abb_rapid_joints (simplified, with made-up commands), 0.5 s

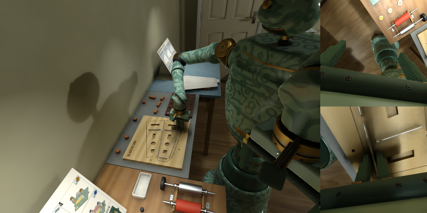R joints 49 68 -84 126 76 -84 44, 298 -292 29, 0 0 -100, 70 -72 0, 14. L joints 139 50 -113 97 160 -122 85, 451 291 443, 0 0 -100, 0 -100 0, 110. Torso joints 355. Base. Camera 678 357 762, -30 -74 -60, -90 43 -8
T_ROB_R: MoveAbsJ [48.8,67.9,-83.8,125.9,76.5,-84.1,43.5], v10, fine, tool0;
T_ROB_R: g_MoveTo 13.8;
T_ROB_L: MoveAbsJ [139.4,50.4,-112.8,96.7,159.9,-122.4,85.3], v10, fine, tool0;
T_ROB_L: g_MoveTo 110.0;
Set_torso [355.2];
Set_base [0.0,0.0,0.0];

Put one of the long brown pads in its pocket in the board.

T_ROB_R: MoveAbsJ [50.4,74.4,-81.6,128.4,80.9,-83.4,44.9], v80, fine, tool0;
T_ROB_R: g_MoveTo 25.3;
T_ROB_L: MoveAbsJ [139.4,50.3,-112.8,96.8,159.9,-122.4,85.4], v10, fine, tool0;
